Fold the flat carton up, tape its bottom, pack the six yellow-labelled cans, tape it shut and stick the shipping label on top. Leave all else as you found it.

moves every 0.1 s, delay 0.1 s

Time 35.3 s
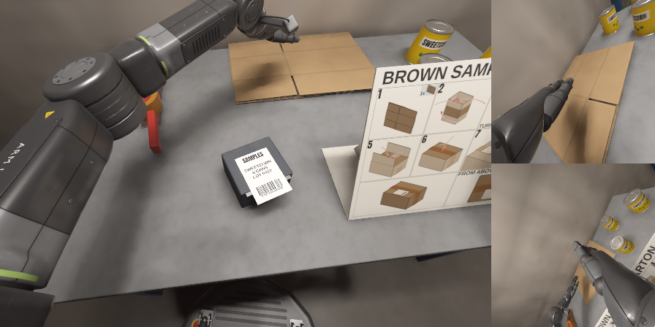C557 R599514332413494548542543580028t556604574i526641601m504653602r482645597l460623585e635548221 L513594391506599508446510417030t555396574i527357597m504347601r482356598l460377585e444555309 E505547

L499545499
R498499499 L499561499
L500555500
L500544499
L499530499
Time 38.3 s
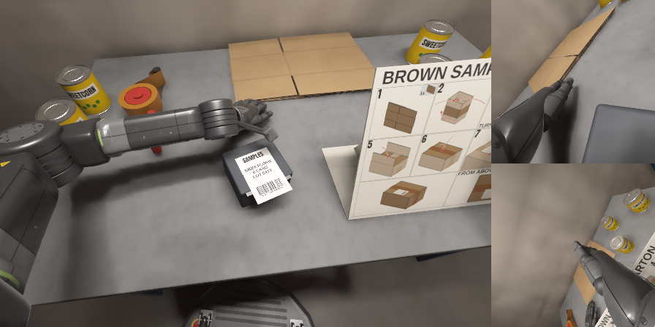C557 R599514332413494548542543580028t556604574i526641601m504653602r482645597l460623585e635548221 L497625348504599511465512407029t555396574i527358598m505348602r483355597l460377585e409576298 E505547

Li500499499m499498498
hold
hold
L499485500m500502503
L499469500
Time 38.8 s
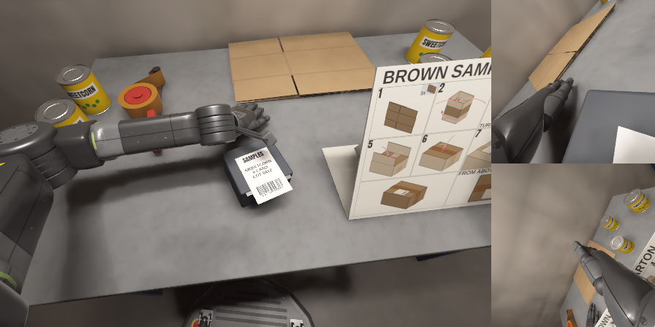C557 R600514332413494548542543580028t556604574i526641601m504653602r482645597l460623585e635548221 L496625346504599510466510407031t555396574i527356597m504345599r483355597l460377585e409576298 E505547

L499453500m500501502
L499448499e500472507
L500443499e501469508
L500444500e502470507
L500463499
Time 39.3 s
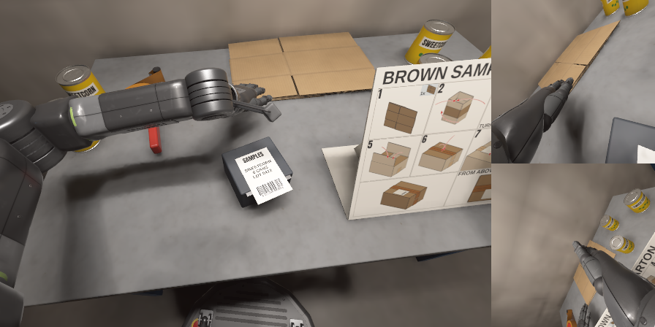C557 R600514332413494548542543580028t556604574i526641601m504653602r482645597l460623585e635548221 L496602347504599510466510407030t555396574i527356597m504347602r483355597l460377585e408563301 E505547

L499482499
hold
hold
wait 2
R499498499
R499493498e500495499 L499494499e503504498
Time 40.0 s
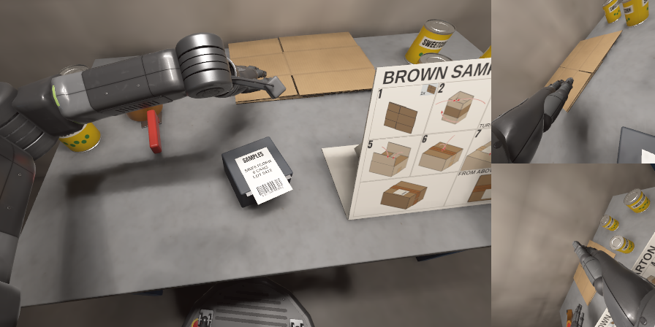C557 R600514332413494548542543580028t556604574i526641601m504653602r482645597l460623585e635548221 L496595346504599509466510407030t555396574i527356597m504347602r483355597l460377585e409560301 E505547

R499485497501500500500e500489499 L499486499501500500500e505505495
R498476496e499482498 L499477499e507500492
R498472496e499480502 L499472498e508495491
R498469497e498480505 L499470499e509492491
R499474499e498481504 L499474499e508490491
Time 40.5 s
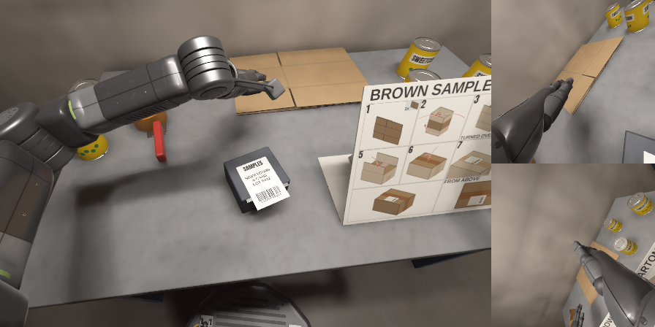C555 R600513337413494548542542581028t556604574i526641601m504653602r482645597l460623585e635550227 L497595352504599510466511407030t555396574i527356597m504347602r483355597l460377585e412570304 E505547

R499475501e498480503 L499475500e507487491
R499476500e498479502 L500477500e506485491
R498475500e498480502 L499476499e506485492
R498477500e498481502 L499478499e506486492
R498477500e498482503 L499477499e506486492
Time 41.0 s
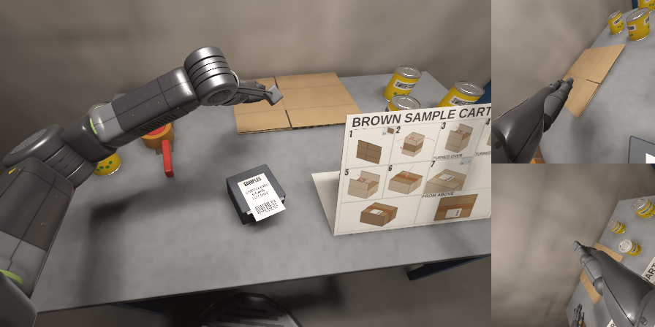C552 R600515343413494548542542581028t556604574i526641601m504653602r482645597l460623585e635554235 L497597358503599510466511407030t555396574i527356597m504347602r483355597l460377585e415576307 E505547

R499477500e498482503 L499478500e507486492
R499477500e497483504 L499478500e507487492
R499480501e497484504 L499481499e508490492
R498485501e498486502 L499485499e508493491
R499492501499500500500e498494502 Le508500493
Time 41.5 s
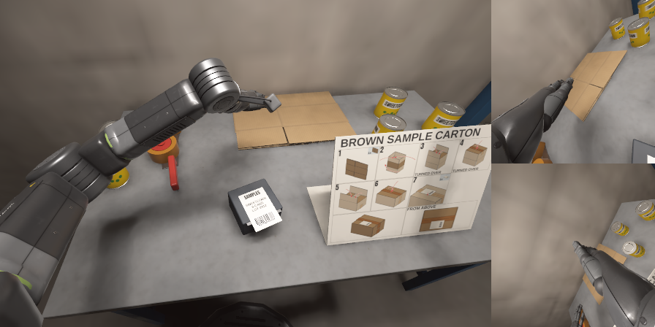C549 R601519350413494548542542581028t556604574i526641601m504653602r482645597l460623585e634559242 L498600364504599510466511407030t555396574i527356597m504347602r483355597l460377585e419583308 E505547

Re499499502 L499498500499500500500
hold
L499498499500500500500
hold
hold
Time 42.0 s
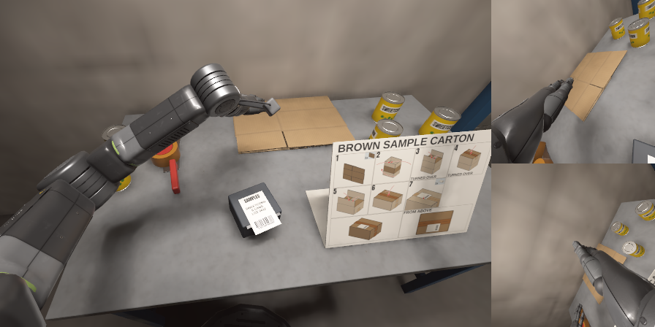C549 R601520350413494548542543580028t556604574i526641601m504653602r482645597l460623585e633560243 L498601365503600509466510407030t555396574i527356597m504347602r483355597l460377585e420586307 E505547

B500499501
B501494508
B503486521
B505477535
B507469548
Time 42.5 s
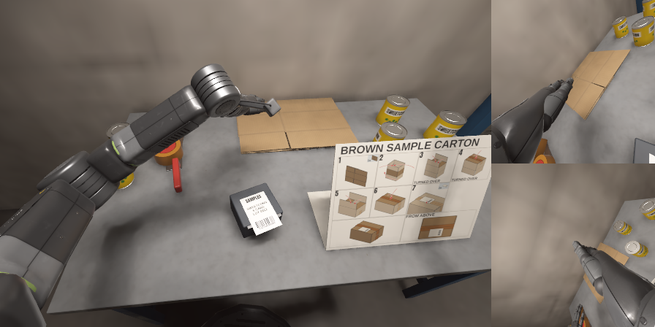C549 R601519350413494549542543580028t556604574i526641601m504653602r482645597l460623585e634560242 L498601365504599510466510407030t555396574i527356597m504347602r483355597l460377585e422586308 E505547

B509461558
B511456567
B512451574
B513449579
B514447581
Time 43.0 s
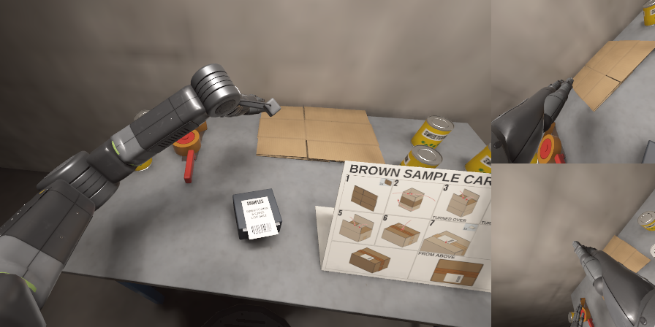C549 R601520350413494548542543580028t556604574i526641601m504653602r482645597l460623585e634560244 L498601365503599510466510407030t555396574i527356597m504347602r483355597l460377585e421586308 E505547

B514448580
B513450576
B512454571
B510458564
B508465553
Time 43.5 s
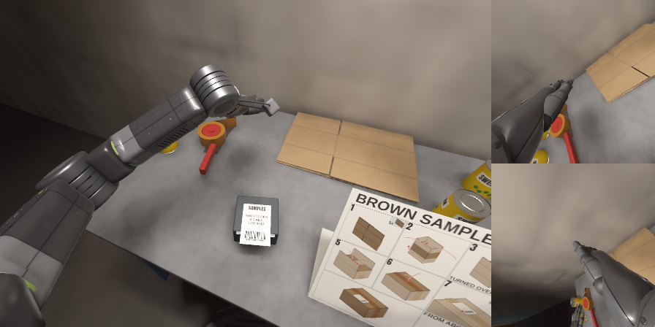C549 R601520351413494548542543580028t556604574i526641601m504653602r482645597l460623585e633559244 L497601365503599510466510407030t555396574i527356597m504347602r483355597l460377585e419586307 E505547

B506472542
B504481530
B502490515
hold
hold
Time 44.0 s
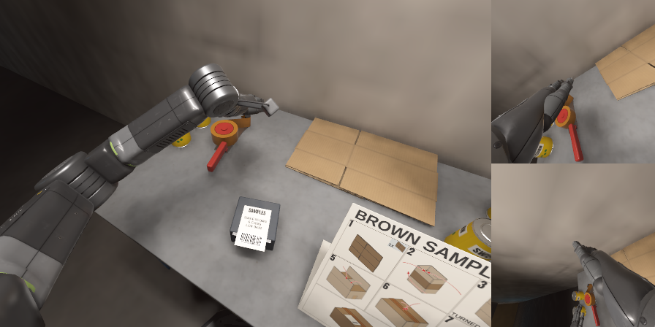C549 R600520350413494548542543580028t556604574i526641601m504653602r482645597l460623585e632559243 L497601365503599510466510407030t555396574i527356597m504347602r483355597l460377585e419586307 E505547

hold
hold
hold
hold
hold
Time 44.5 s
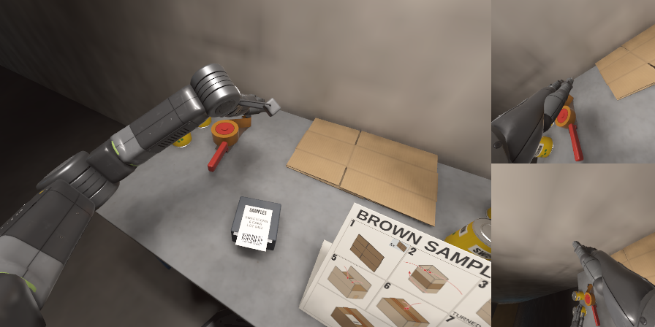C549 R601520350413494548542543580028t556604574i526641601m504653602r482645597l460623585e633559243 L498601365503599509466510407030t555396574i527356597m504347602r483355597l460377585e420586307 E505547

hold
R504514477496501500500 L486499504495498494500
R511530457492503501500 L475500509490497488500
R517543448488504501500 L474501512486495483500
R518548453486504501500e493449426 L483501511484494481500
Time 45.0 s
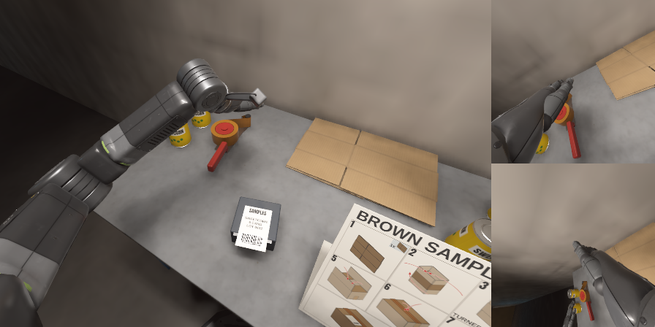C549 R604528340414496551543549576028t556604574i526641601m504653602r482645597l460623585e635556230 L492602366513599501469505405030t555396574i527356597m504347602r483355597l460377585e417586305 E505547

R522554463485505501500e489463448 L494503513481492480500
R526557473485505502500e490478465 L503504515480490479500
R527558481484505502500e494489482 L513504514480489478500
R528559487484505501500e497493492 L520504512480488478500
R527557493484505501500 L525504510480488479500
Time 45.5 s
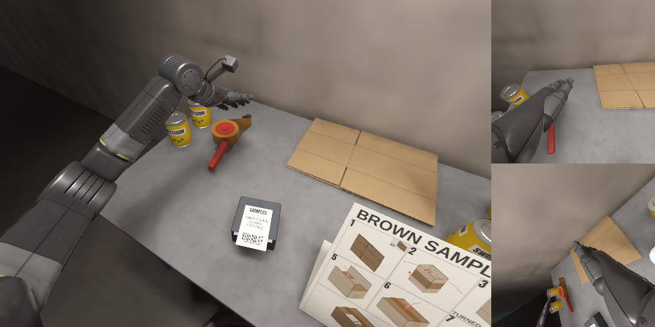C549 R618558326419509558548568555028t556604574i526641601m504653602r482645597l460623585e632539206 L496603373552582474483480403030t555396574i527356597m504347602r483355597l460377585e421591305 E505547

R527556499484505501500 L530504509480487479500
R526554506485505501500 L537504508480486479500
R526554513485505501500 L543505507480486480500
R527552522485505501500 L552505505480486481500
R527550531486505501500 L559505504481485482500
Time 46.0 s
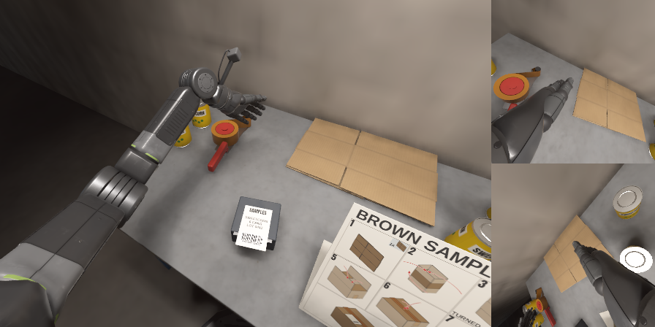C549 R632586330424523560549581532028t556604574i526641601m504653602r482645597l460623585e635546217 L516604377581548467492452412030t555396574i527356597m504347602r483355597l460377585e437595306 E505547

R526546538487504501500 L565504502482486483500
R523541540489504500500 L563503501484487485500
R513525528493503500500 L542501500490492491500
R504508513 L517499499
hold
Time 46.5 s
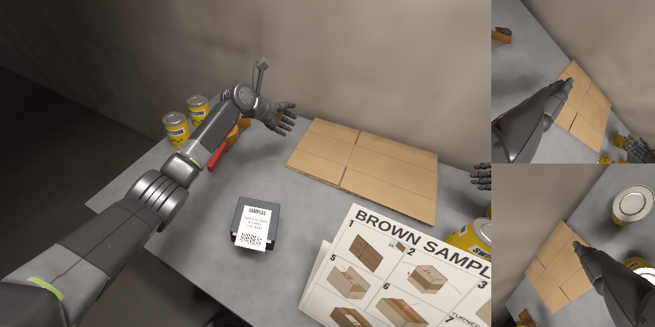C549 R641603344426531560549585517028t556604574i526641601m504653602r482645597l460623585e633565236 L540605377593524473495435424030t555396574i527356597m504347602r483355597l460377585e452595304 E505547

R497496498
L498499499
Re500497500
Re501492501
hold
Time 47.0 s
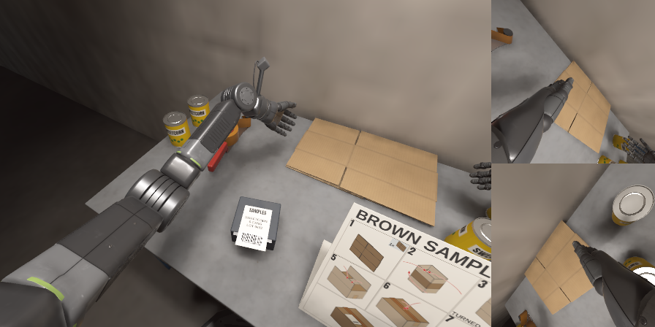C549 R641603345426531560550585517028t556604574i526641601m504653602r482645597l460623585e634564237 L541605378594524474495436423030t555396574i527356597m504347602r483355597l460377585e453595305 E505547

Re501490500
hold
Re501491502
Re501491503
hold
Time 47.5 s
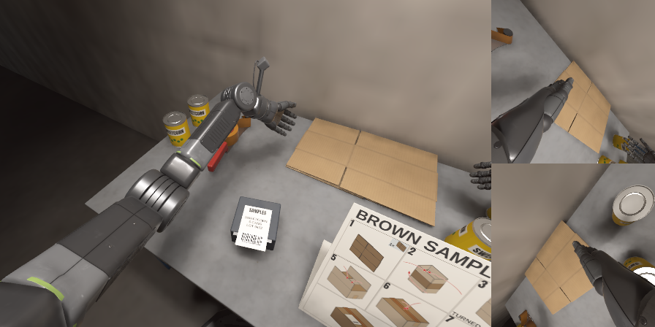C549 R641603345426531560550585517028t556604574i526641601m504653602r482645597l460623585e634561237 L540605378594524474495436423030t555396574i527356597m504347602r483355597l460377585e453595305 E505547

Re500493500
hold
Re501491503
hold
Re501490503
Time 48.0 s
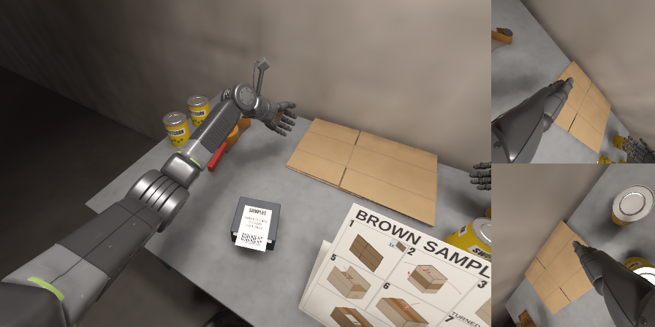C549 R641603345426531560550585517028t556604574i526641601m504653602r482645597l460623585e634556238 L540605378594524474495436423030t555396574i527356597m504347602r483355597l460377585e453595305 E505547

hold
hold
hold
hold
R498502499 L499502499e498499501
R498519499 L500520499500500499500e495503499
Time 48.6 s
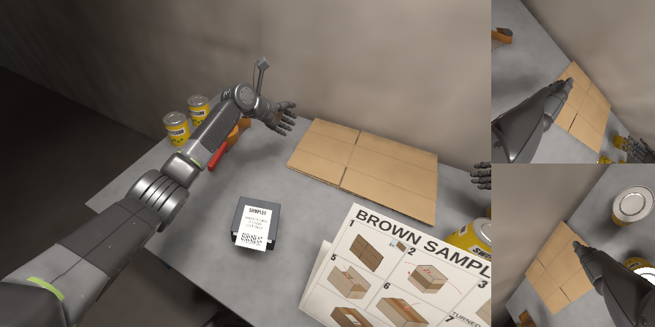C549 R641603345426531560550585517028t556604574i526641601m504653602r482645597l460623585e634555238 L540605378594524474495436423030t555396574i527356597m504347602r483355597l460377585e453595305 E505547

R497540500 L500540498500499499500e497508495
R497552500 L501553497e501511493
R497550500 L501550497e503508494
R499541498 L500542498e504504497
R499530499 L500531498e504500499
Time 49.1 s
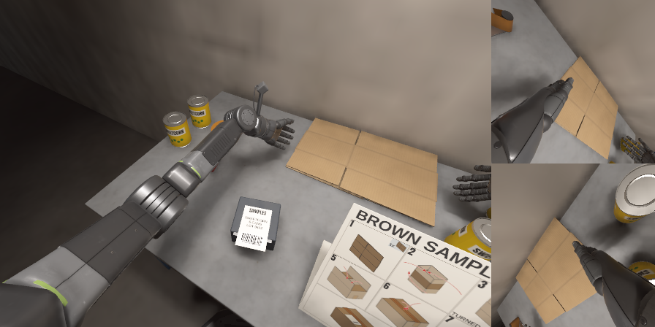C549 R640623345426531560549585517028t556604574i526641601m504653602r482645597l460623585e633560243 L541625377594523474495436423030t555396574i527356597m504347602r483355597l460377585e453599302 E505547

R498522499 L500523498e505498501
R495519501 L502519498e505497501
R493511503 L505512496e505498501
R489505505 L509504494e504498500
R487501506 L511500492e504499500
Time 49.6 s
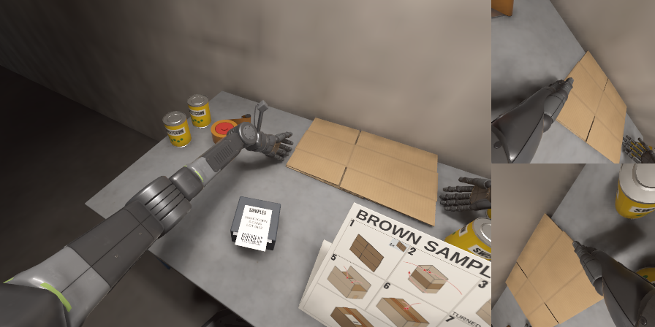C549 R639633346426531560550585517028t556604574i526641601m505653602r483645598l460623585e632563246 L543635376594523475495436423030t555396574i527356597m504347602r484355597l460377585e454598303 E505547

R486501506 L511500492r498500500e504499500
R489501504r498500500 L507500495
Rm498499501r497499500 Ll500502502
Rm498498502r497498502 Lr497503504
Lr496504505l500502502
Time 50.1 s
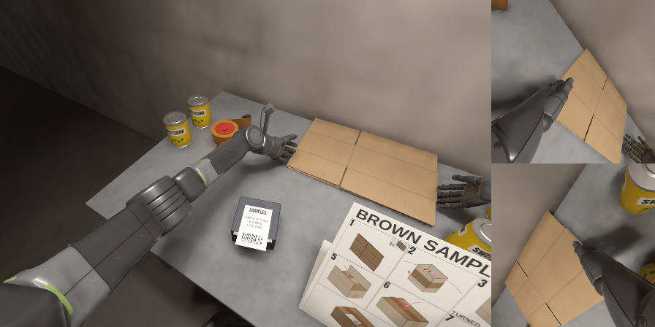C549 R636633348428533561552584516029t556604574i526641601m505656599r484646595l460623585e632563248 L546635375594524476496437423030t555396574i527356597m504347602r484353594l460377585e455598303 E505547

Rm498497504r497498502 Ll500501500
R491501500500498503500m498496504r497498503 L497500494499500498500r496503503l500499499
R484501499500497503500m498496505r496498503 L489500488499499498500r496503503l500500499
R476500497500496503500 L481501483498498498500
R472500496501495504500m497495505 L476501482498497498500r496505505
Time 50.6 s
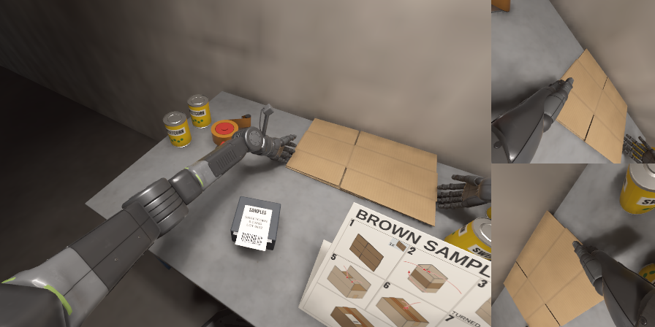C549 R635633348427534560553583516029t556604574i526641601m505655599r484647595l460623585e632562247 L545635373594525477497437422030t555396574i527356597m504347602r483353595l460377585e451600302 E505547

R472500495501495504500m497494506r495496504 L476501481498497499500r496506506
R473500496500496504500r495496504 L477500480498497499500l500500501
R473500496500496504500 L478500480498498499500
R473500496500495504500m498495506r495497503 L478500480498498498500r496506506e470508488
R472500496500495504500r495496504 L478501481498498498500e471507488
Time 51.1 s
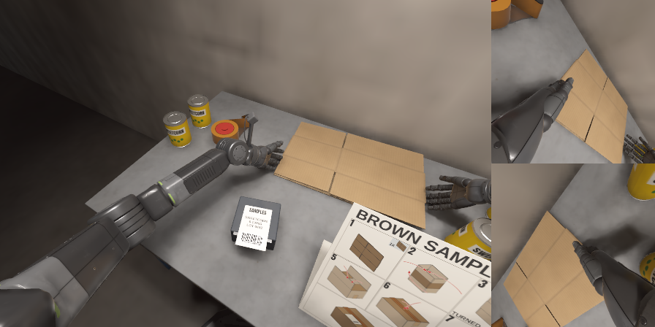C549 R625633346424534555552583520029t556604574i526641601m504655600r483646596l460623585e633561245 L533635366595525483502438422030t555396574i527356597m504347602r483354596l460377585e433607297 E505547

R471500496500495504500m498494507 L478501480498497498500r496506506
R471501496500496504500r495496504 L478501480498497498500r496506507
R471501496500496504500m498493508 L479500480498497498500r495505506l500500499
R471500496500495504500r495496504 L479500481498498498500r496506507
R471500496500495505500e500499502 L479501481498498498500r496506506
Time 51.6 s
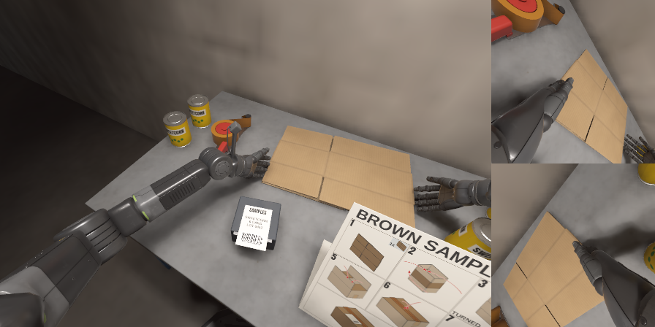C549 R614633343421535550551583523029t556604574i526641601m504654601r483645597l460623585e634560243 L521635357596525490508438422030t555396574i527356597m504347602r482354597l460378586e417611289 E505547

R471500496500495505500r495496504e499499503 L479501481498497498500
R471501496500495505500m499493508 L479501481498497498500
R470501496500495504500 L479501481498497497500r496506506l500500501
R470501496500495504500m500493508r496496504 L479502481498498497500
R474501496m500494507r496496504 L484501484497498498500
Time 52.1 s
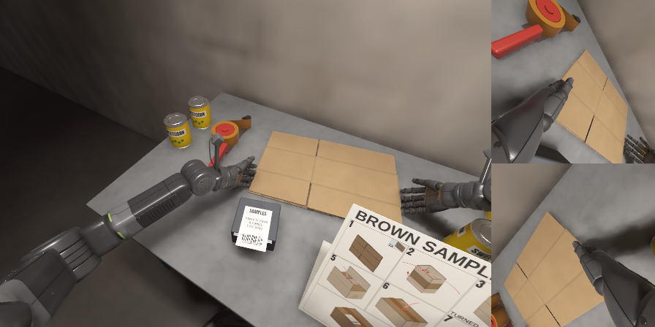C549 R605634342417535545549583527029t556604574i526641601m504654601r482645597l460623585e634560244 L510636350597525496513438423030t555396574i527356597m504347602r482355597l460377585e406613279 E505547

R481500498m500494506 L492501490
L500501496498501497500
Ll500500499
Rm500492507
R493500500m500492508 L501501498
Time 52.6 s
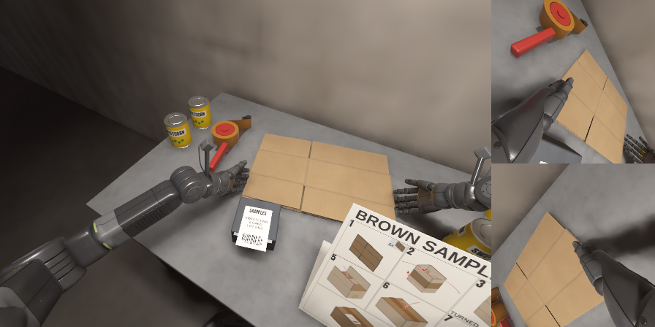C549 R601634341417534543548583527028t556604574i526641601m504654601r482645597l460623585e634560244 L507636347597525498514438423030t555396574i527356597m504347602r482355597l460378586e404613277 E505547

R497499498499498504500 L495500499498501498500r497507507
R502498496r496496504 L489499502498500498500
R503498496500498504500 L491498513
R504498497 L498498526l500500501
Rm501498503r499500500 L506498537r499502502e516494526
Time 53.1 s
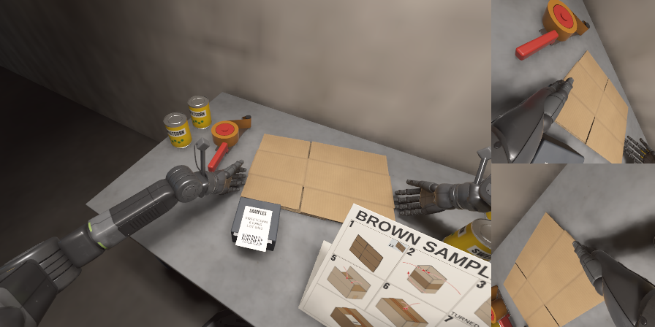C549 R602634340415533541546584528026t556604574i526641601m504649606r479641601l460623585e634560243 L504636348597524498514437424030t555396574i527356597m504347602r480361603l460377585e402612277 E505547

Rm501500501r500501499 L511498541e522494528
R497499501m501500501r501502498 L513499535r501500501e524495524
R494499501m500504496r502503497 L515499526r501499500e524496517
R492499502m500504495r502504496 L515502512r502498499e518500510
R490498502m500505494r503504496e499498505 L515502501r502499499l500500499e513503504
